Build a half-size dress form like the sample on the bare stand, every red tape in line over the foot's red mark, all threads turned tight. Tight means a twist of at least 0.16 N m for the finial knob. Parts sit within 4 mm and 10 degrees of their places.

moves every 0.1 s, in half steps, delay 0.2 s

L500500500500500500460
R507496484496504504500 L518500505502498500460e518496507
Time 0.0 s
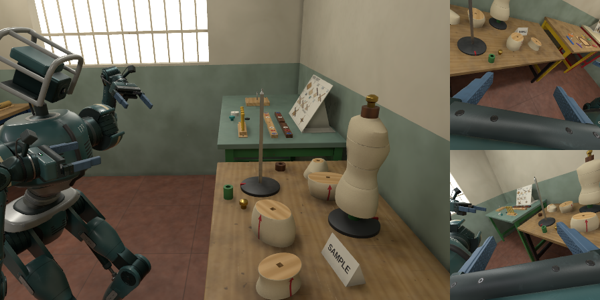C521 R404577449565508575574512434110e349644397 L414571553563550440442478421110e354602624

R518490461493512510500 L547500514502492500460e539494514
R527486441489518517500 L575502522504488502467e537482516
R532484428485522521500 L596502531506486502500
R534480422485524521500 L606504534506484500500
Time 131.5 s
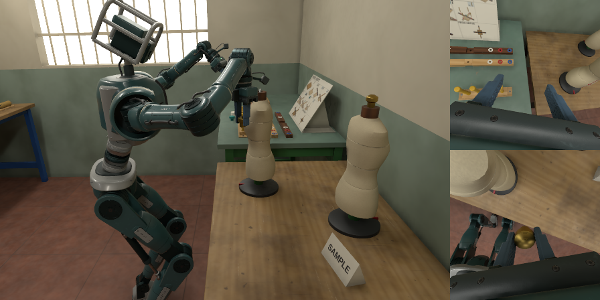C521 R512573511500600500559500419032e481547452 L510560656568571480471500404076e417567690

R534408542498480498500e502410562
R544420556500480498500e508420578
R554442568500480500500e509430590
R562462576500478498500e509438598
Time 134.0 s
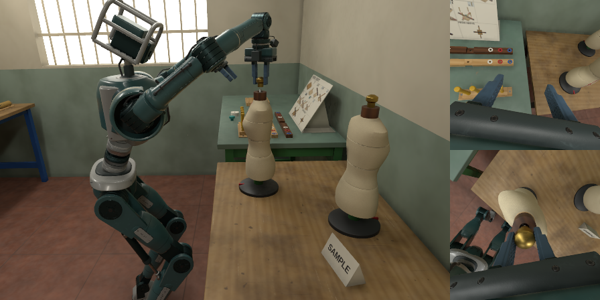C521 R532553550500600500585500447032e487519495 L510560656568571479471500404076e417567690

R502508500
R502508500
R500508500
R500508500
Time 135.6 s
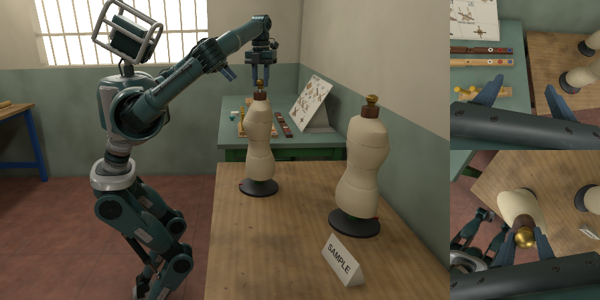C521 R532555550500600500585500447032e487520494 L510560656568571479471500404076e417567690

R502504502
R500504504
hold
R498502504
R498502502
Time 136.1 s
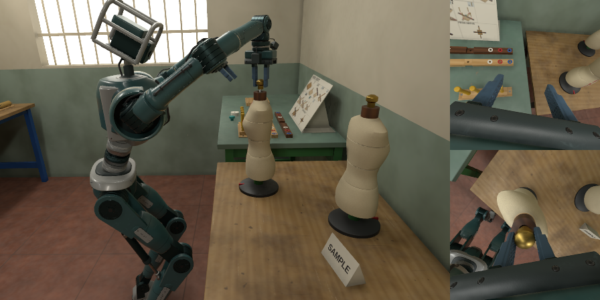C521 R532555550500600500585500447032e487520494 L510560656568571479471500404076e417567690

hold
R496502500
R496502500
R498502500
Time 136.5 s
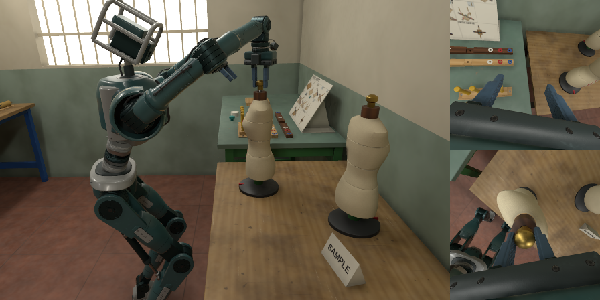C521 R532556550500600500585500447032e487520493 L510560656568571480471500404076e417567690

R498502498
hold
R500504496
hold
R502504496
R504502498
R504504498
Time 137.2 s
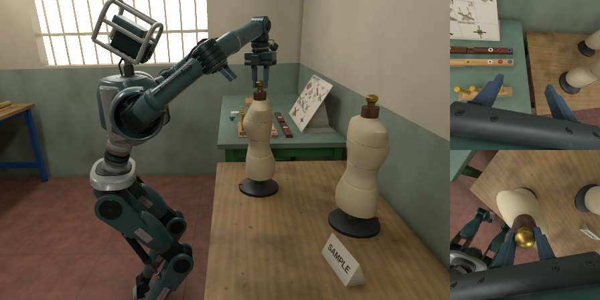C521 R532556550500600500585500447032e487520493 L510560656568571479471500404076e417567690

R502504500
R500504500
hold
hold
hold
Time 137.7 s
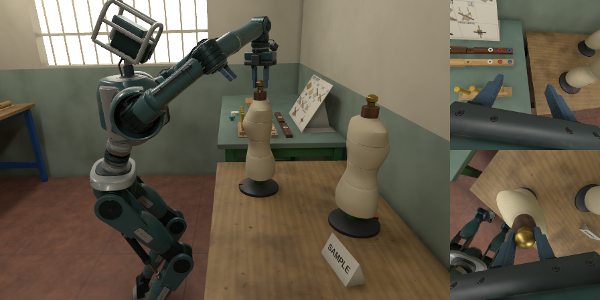C521 R532556550500600500585500447032e488520493 L510560656568571479471500404076e417567690

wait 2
R500504500500510500500
R500504500500544500500
R500502500500576500500
R500502500502592500500
R502502500502594500500
